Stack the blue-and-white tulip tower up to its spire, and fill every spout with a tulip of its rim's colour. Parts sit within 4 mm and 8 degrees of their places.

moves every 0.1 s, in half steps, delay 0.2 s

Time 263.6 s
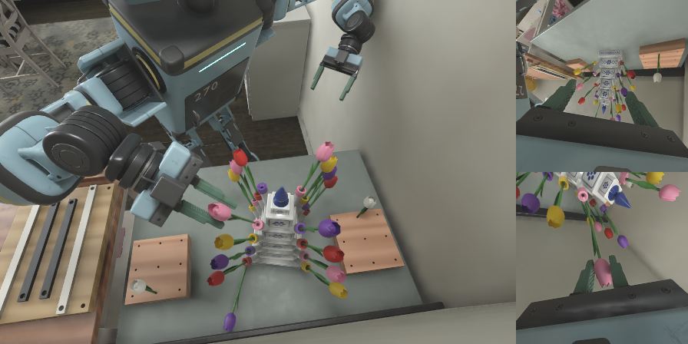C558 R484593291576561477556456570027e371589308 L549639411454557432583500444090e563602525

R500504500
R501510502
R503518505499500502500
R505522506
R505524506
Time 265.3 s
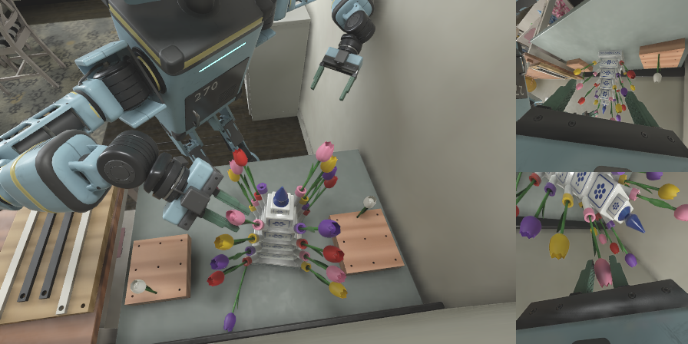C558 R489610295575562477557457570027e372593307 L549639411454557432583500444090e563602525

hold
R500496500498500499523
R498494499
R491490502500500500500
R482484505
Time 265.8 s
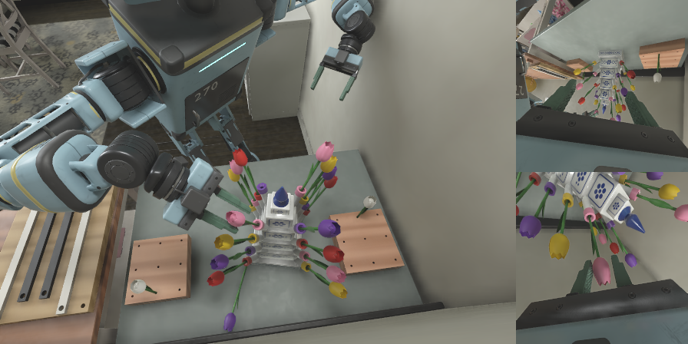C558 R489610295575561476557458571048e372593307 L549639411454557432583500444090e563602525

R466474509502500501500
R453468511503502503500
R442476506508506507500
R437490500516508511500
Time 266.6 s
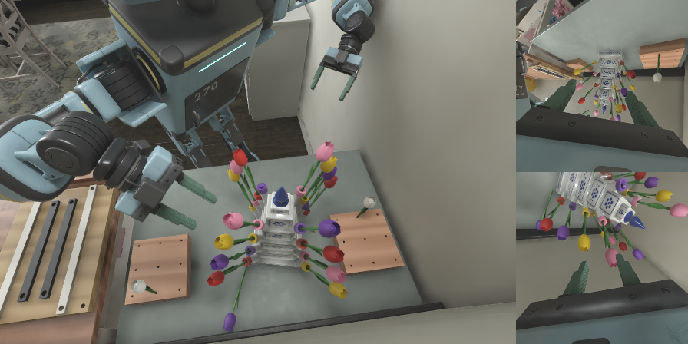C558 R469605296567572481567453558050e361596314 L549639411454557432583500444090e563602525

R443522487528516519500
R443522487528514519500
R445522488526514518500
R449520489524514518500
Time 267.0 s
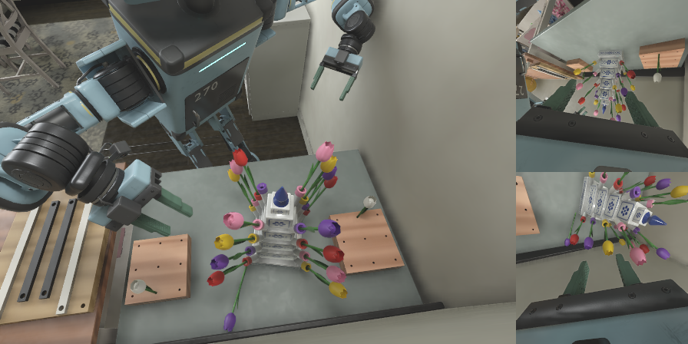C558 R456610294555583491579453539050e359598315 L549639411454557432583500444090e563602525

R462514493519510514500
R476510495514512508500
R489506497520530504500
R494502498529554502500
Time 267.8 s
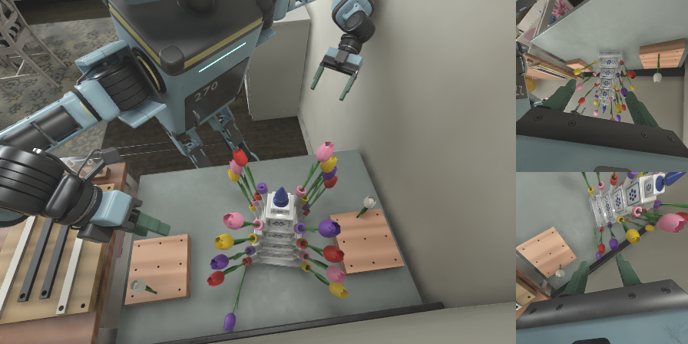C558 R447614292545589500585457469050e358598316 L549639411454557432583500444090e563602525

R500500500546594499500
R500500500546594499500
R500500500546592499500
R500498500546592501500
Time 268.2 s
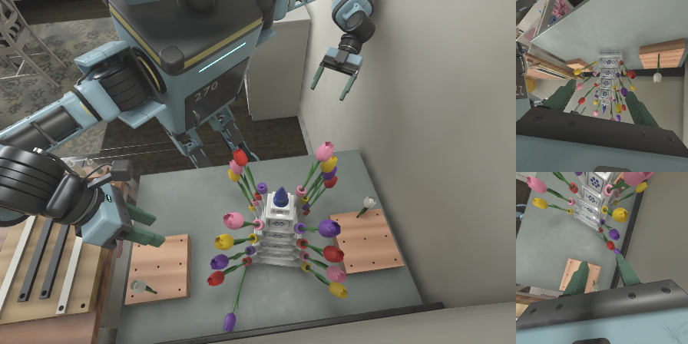C558 R447614292545589500542479412050e358598316 L549639411454557432583500444090e563602525

R500500500548592502500
R500500500548594500500
R500500500546594499500
R499500502546592501500
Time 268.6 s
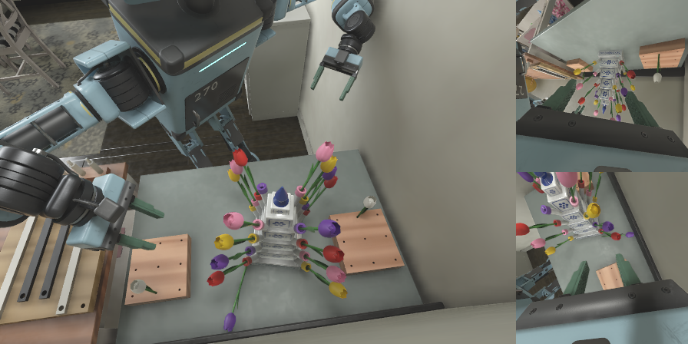C558 R447614292545589500476513404050e358598316 L549639411454557432583500444090e563602525

R500500500541580502500
R500502500534568500500
R497510495521544500500
R494522492513524500500
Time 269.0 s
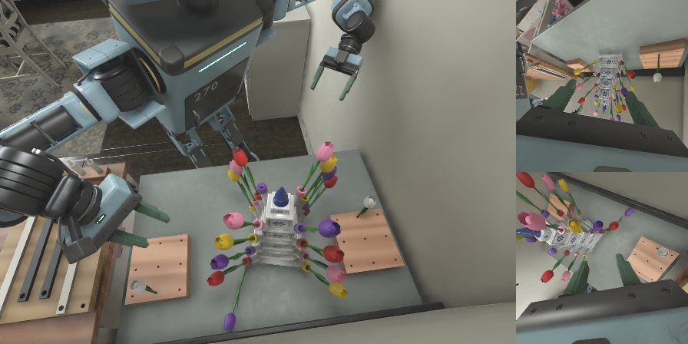C558 R447614292545589500428537442050e358598316 L549639411454557432583500444090e563602525

R490542484510520501500e486512511
R486560477513524500500e486522512 Le500502500
R487568473515528500500
R490570472515532500500
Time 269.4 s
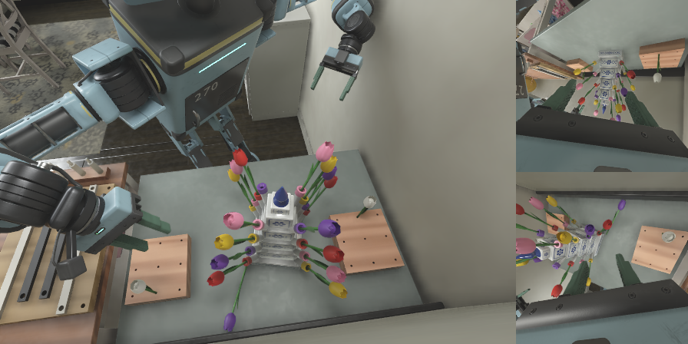C558 R445622289545589501418541460050e355601318 L549639411454557432583500444090e563603525

R492576472515532500500
R495572474515530500500
R499572475515530500500
R503572476515532500500
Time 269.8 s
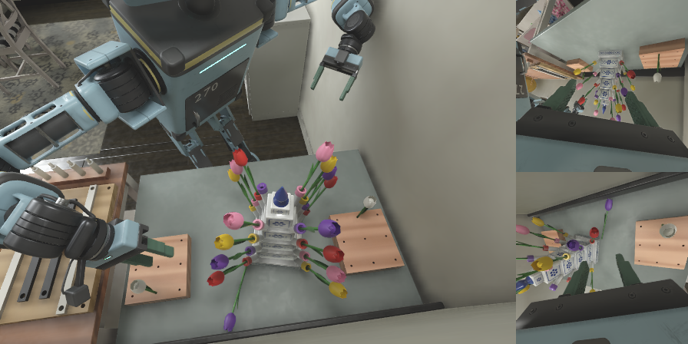C558 R444637283545589500412545484050e353603320 L549639411454557432583500444090e563603525

R505570476515530500500
R507564477513528500500
R507550483510522501500
R505532489506514500500
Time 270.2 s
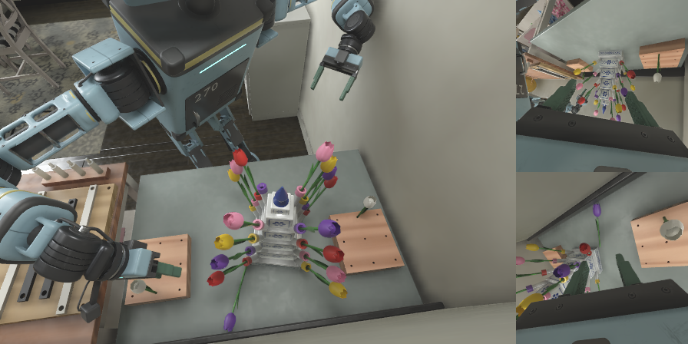C558 R445652277546589500411545509050e355603319 L549639411454557432583500444090e563603525

R504514495
R499504498500502500500
R498500499
hold
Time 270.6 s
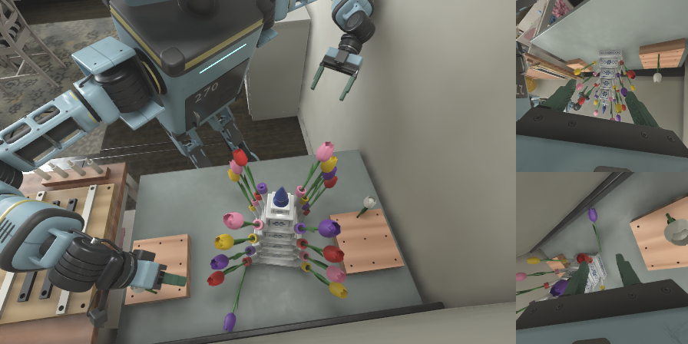C558 R446657276546589500412545516050e356603318 L549639411454557432583500444090e563603525

R500502500502500501496
R502508499504504499500
R507518496508510500500
R511530491515518500500
R514538488519524499500
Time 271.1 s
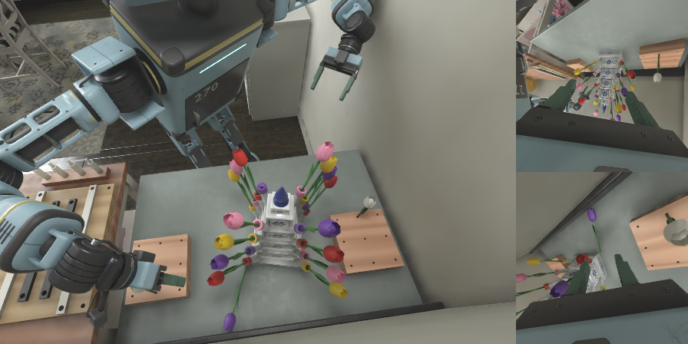C558 R446658275546589501413545519046e357603317 L549639411454557432583500444090e563603525

R517546486521526498500
R521548485521526498500
R521550485521528500500
R523552486521528500500
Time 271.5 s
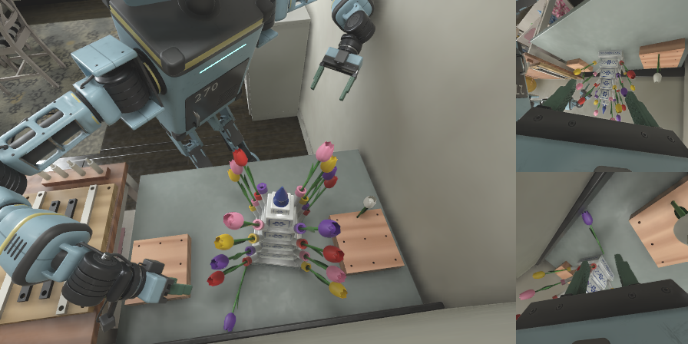C558 R449667273547588506418541540046e363604312 L549639411454557432583500444090e563603525

R522550488521528500500
R522546490521526500500
R519542491521526500500
R517538493521528500500
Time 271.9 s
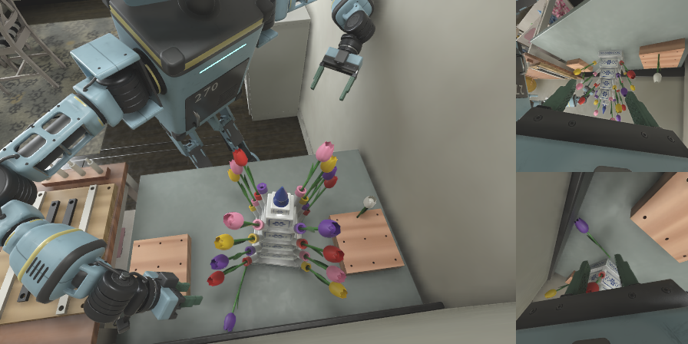C558 R454677270549587510429533562046e370606308 L549639411454557432583500444090e563603525

R516538494521530500500
R518540495520528502500
R526548495520526502500e543512482
R535552494520526502500
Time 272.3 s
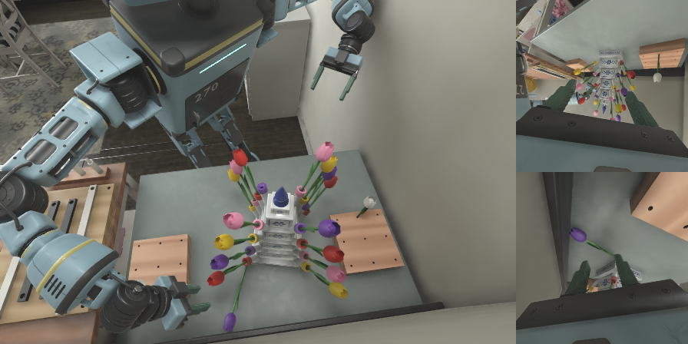C558 R458686268551585514443521580046e376608305 L549639411454557432583500444090e563603525

R540552493520526504500
R539548495520522504500
R531532495516516503500
R520520496511512503500
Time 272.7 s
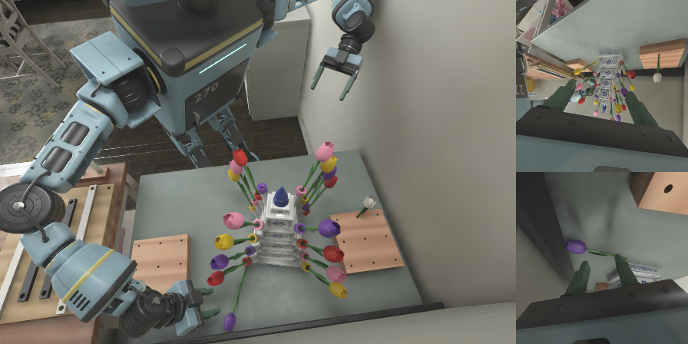C558 R466697267552583517459507591046e388613301 L549639411454557432583500444090e563603525

R509508498
hold
hold
R504502501
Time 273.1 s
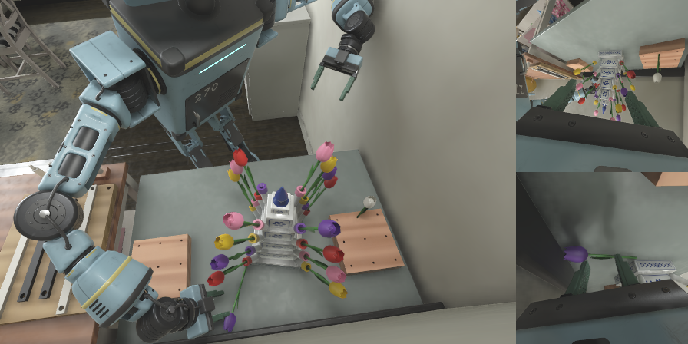C558 R470700267552583520466499594046e392615300 L549639411454557432583500444090e563603525

R511506503
R521512506
R529514507
R531518507
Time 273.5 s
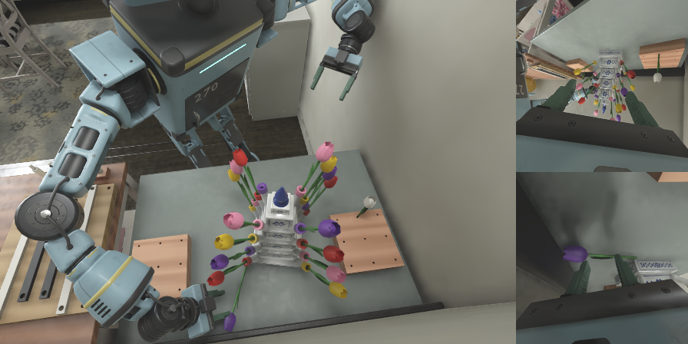C558 R471701267552583519466500594046e394616300 L549639411454557432583500444090e563603525

R529522509
R521524506
R515524505498498499500
R503524505498496501500
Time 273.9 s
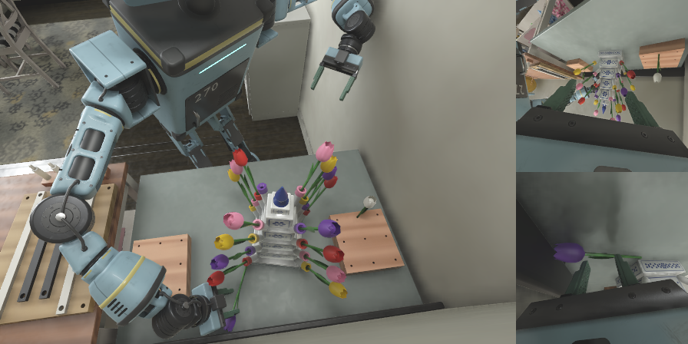C558 R478705269552583520466499594046e399619299 L549639411454557432583500444090e563603525

R493520504496494505500
R477514506495490511500
R466514509496486513500
R457512510497484516500
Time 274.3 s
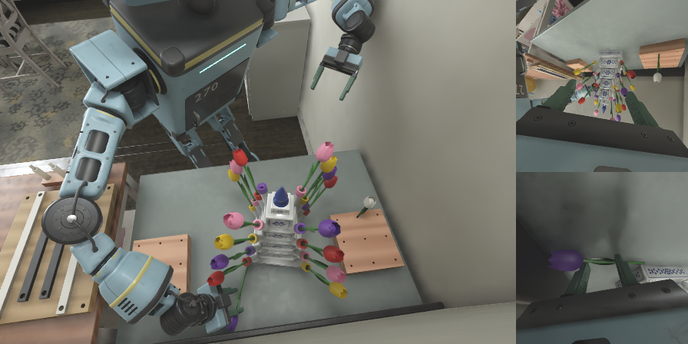C558 R478708269550584519462502593046e401619299 L549639411454557432583500444090e563603525

R455512511497484516500
R454512513497484516500
R456512516496482513500
R455512518496482513500
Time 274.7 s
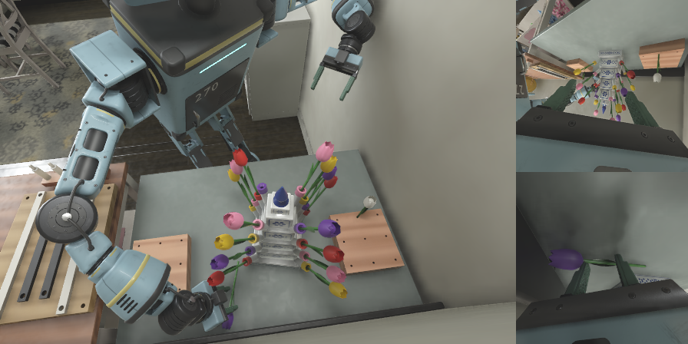C558 R472709271541589520452502588046e399617299 L549639411454557432583500444090e563603525

R457512518498482512500
R459512517499482510500
R461510518500484508500
R468510516498488508500
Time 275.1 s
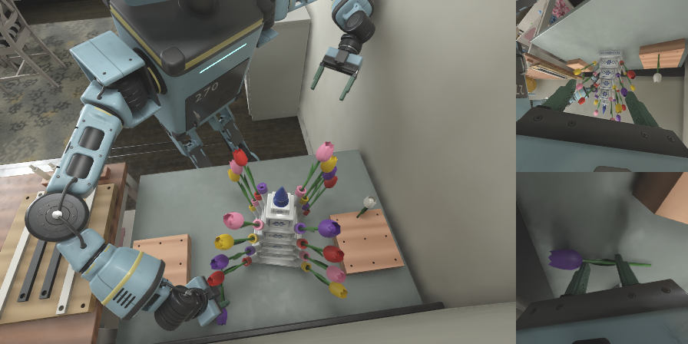C558 R465709274532592521441502580046e396614299 L549639411454557432583500444090e563603525

R478510512500492506500
R483510507
R490510505501498504500
hold
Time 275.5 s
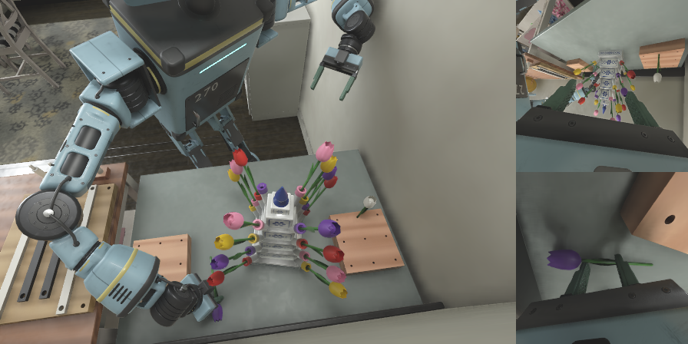C558 R461709276528594522435502576046e394614300 L549639411454557432583500444090e563603525

R493508504
hold
hold
R493502502
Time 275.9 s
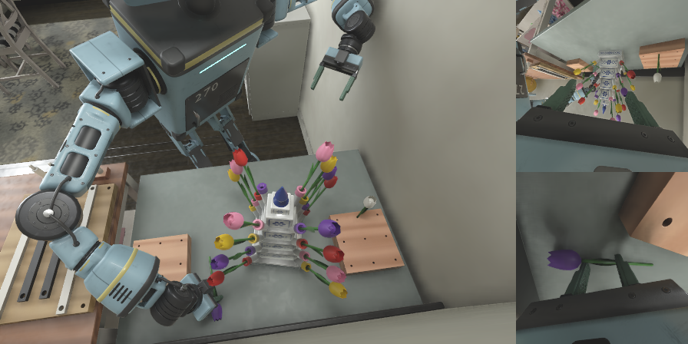C558 R460709276527594522434501575046e394614300 L549639411454557432583500444090e563603525

R493494502
R498484499502504501500
R508474494503510497461
R517474486504518495500
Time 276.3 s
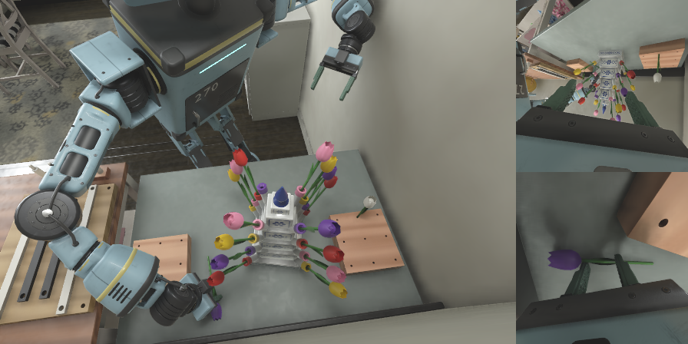C558 R460709276526594522434500576046e393613300 L549639411454557432583500444090e563603525

R523480480504526493500
R528488477505534491500
R528492475505536489500e504498499
R529496473505536489500
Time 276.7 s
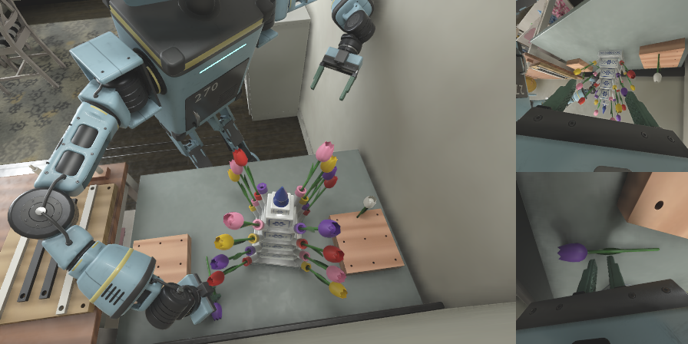C558 R464704273534592520447501585005e392612300 L549639411454557432583500444090e563603525

R529498473503536490500
R523510478502530494500
R518518480501524498500
R509526484499514502500
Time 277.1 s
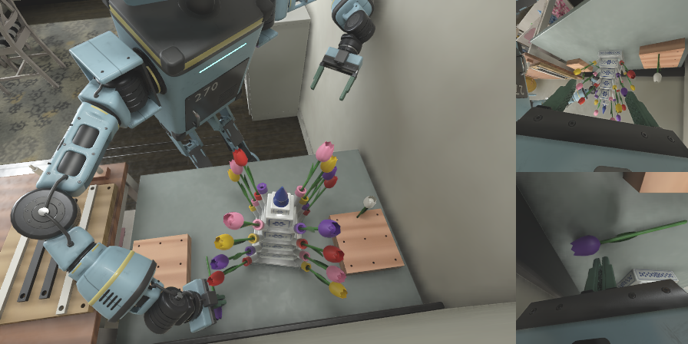C558 R470703267545588513471501596003e394613299 L549639411454557432583500444090e563603525

R498528487498508508500
R484522491498502512500
R474512490495498515500
R467506492495494517500
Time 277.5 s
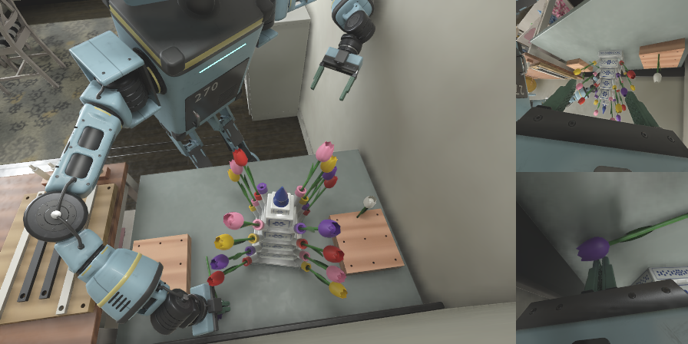C558 R471708264543590508481500598003e398614299 L549639411454557432583500444090e563603525

R466502494495492517500
R464502493496492520500
R464502493496492520500
R464502493496492520500e498496499
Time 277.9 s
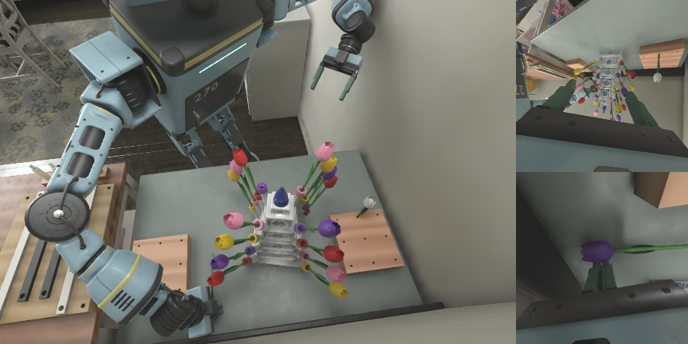C558 R464709263531595507476501597003e398612298 L549639411454557432583500444090e563603525

R466498494495492517500e494498500
R472490496496486513500
R482480499498480508500
R491478503499472504500
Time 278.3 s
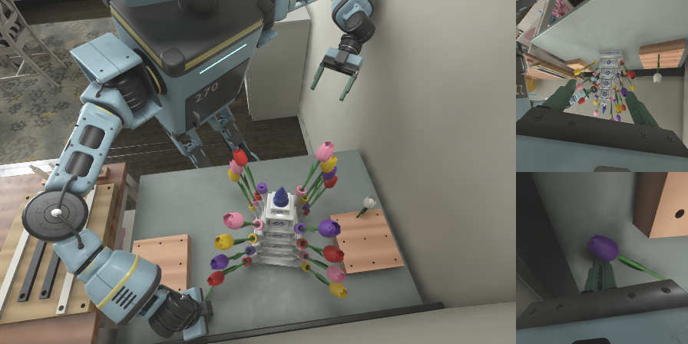C558 R456709261518598505470501595003e398611298 L549639411454557432583500444090e563603525

R498474506498466501500
R499478504494464500500
R497486503491464502500
R495492503489464503500
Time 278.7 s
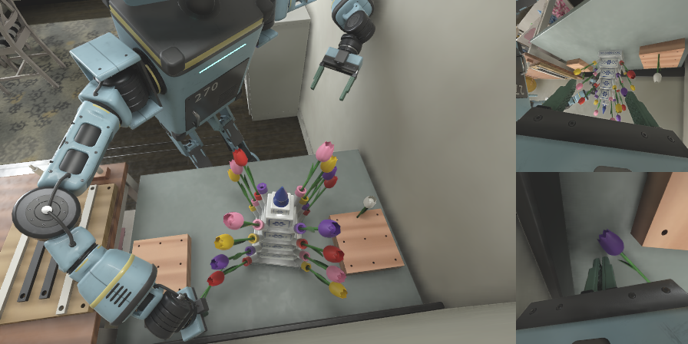C558 R455704262514599506450502587003e395608299 L549639411454557432583500444090e563603525

R493496502486464504500
R492498500486464504500
R492498500484466504500e484500504
R492500500484466504500e484502504
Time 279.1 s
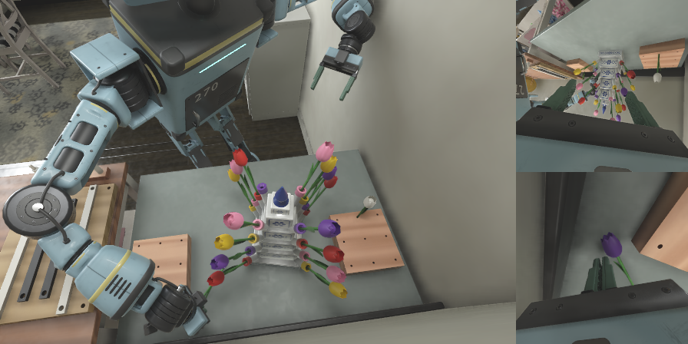C558 R453703262511599500429507570003e393607299 L549639411454557432583500444090e563603525

R492500500484466504500
R494500498484464506500
R494500498484466506540
R492502500484466504540
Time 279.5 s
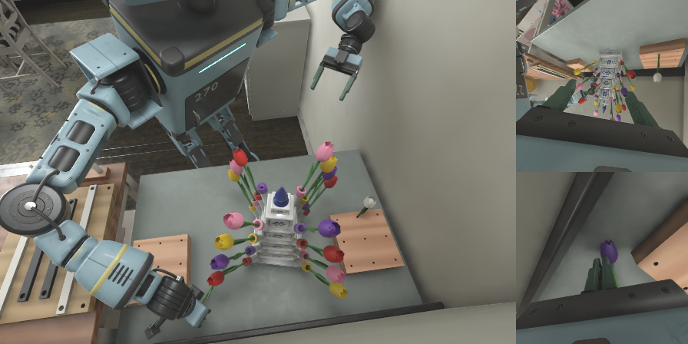C558 R452702262509599491413512548003e390607300 L549639411454557432583500444090e563603525

R492502500484466504534e479506506
R494500500484466504500e479508506
R494500500484466506500
R494500498484468504500
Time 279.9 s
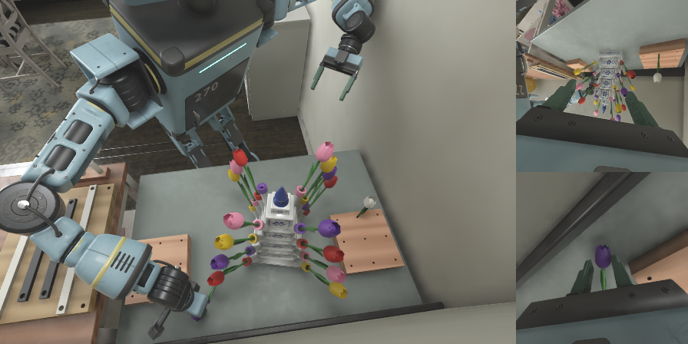C558 R450703262509598481404513523046e386607301 L549639411454557432583500444090e563603525

R494500498484470504500
R496500501489476503500
R498500501493484502500
hold
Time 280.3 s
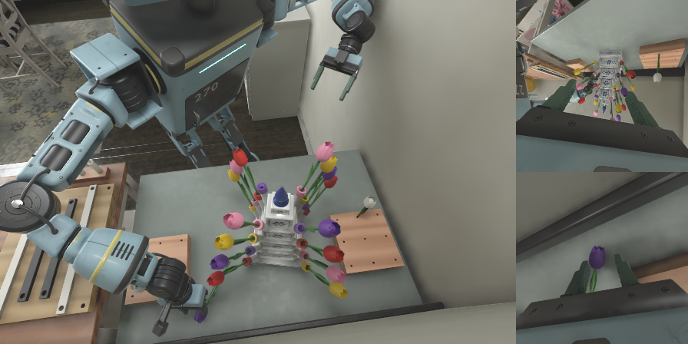C558 R449703261511595472401511499046e383608302 L549639411454557432583500444090e563603525

hold
R500500500500500500500
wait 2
R501500498502504499500
R502500499504510499500
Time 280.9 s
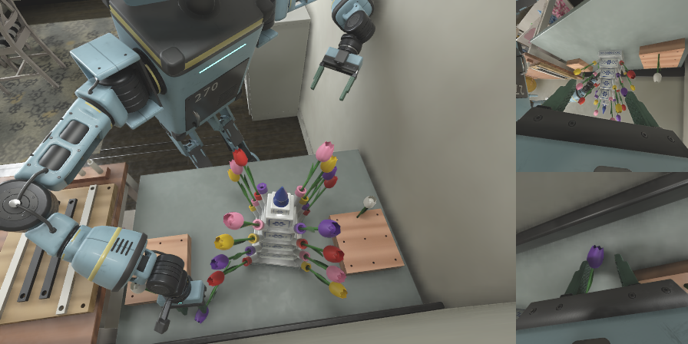C558 R449703262512595470401510493046e383608302 L549639411454557432583500444090e563603525

R505502497507518498500
R507502498509524497500
R509502497510530495500
R509500497512532495500
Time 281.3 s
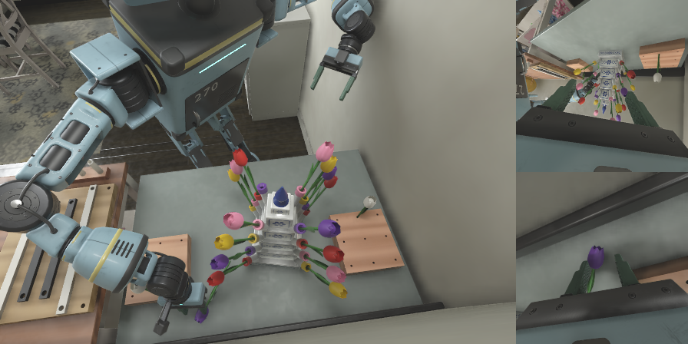C558 R449703261511596473401512503046e385608301 L549639411454557432583500444090e563603525

R509502498512530495500
R509502498512530495500
R509502498512530495500
R509500497511528497500
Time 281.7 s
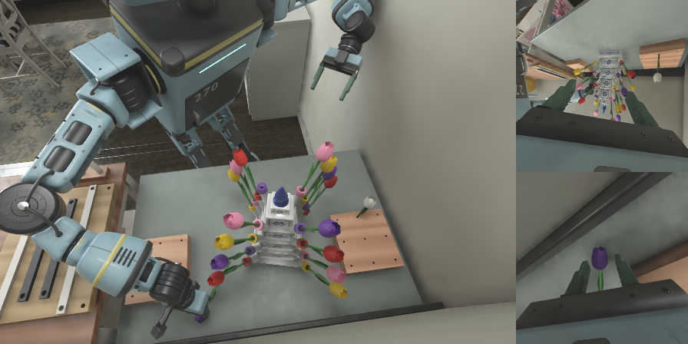C558 R451703261509597479405514526046e388609301 L549639411454557432583500444090e563603525

R507500498509522498500
R504500499505514497500
hold
hold
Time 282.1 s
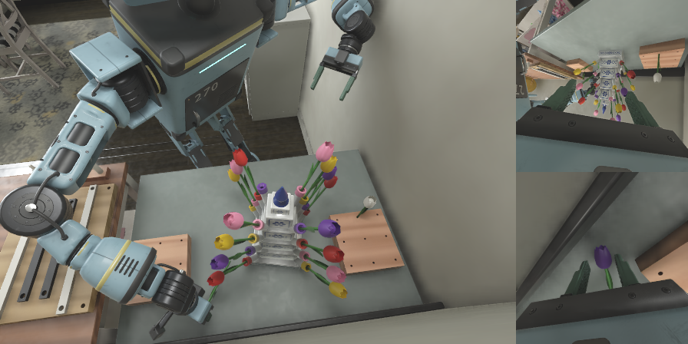C558 R453703260508599485412514545046e390610300 L549639411454557432583500444090e563603525

R500504500
R501510498e509498497
R501516498
R501520498
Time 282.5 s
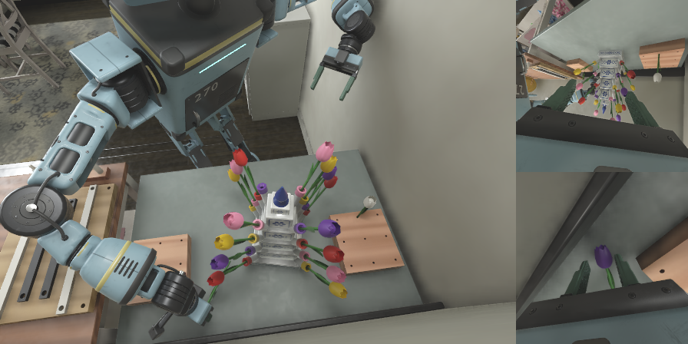C558 R453704260508599485412514546046e391609300 L549639411454557432583500444090e563603525

R501522498
R501522498500498500500
R501518498
R501512498
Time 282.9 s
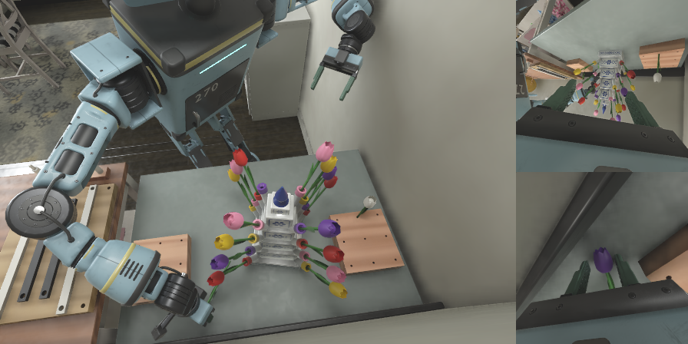C558 R453708260508599485412514546046e393611299 L549639411454557432583500444090e563603525

hold
R500502500
R500500500500500500480
hold
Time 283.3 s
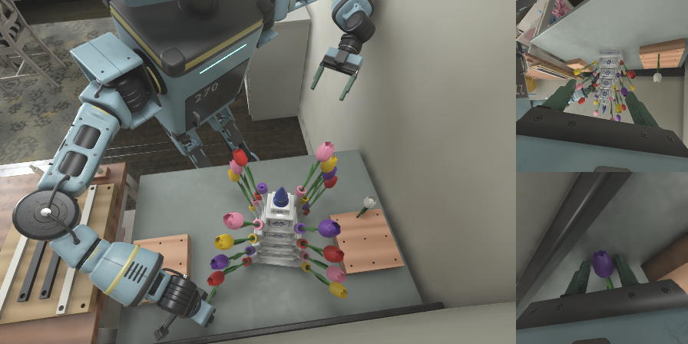C558 R453710260509599485412514545046e394612299 L549639411454557432583500444090e563603525

hold
hold
hold
hold
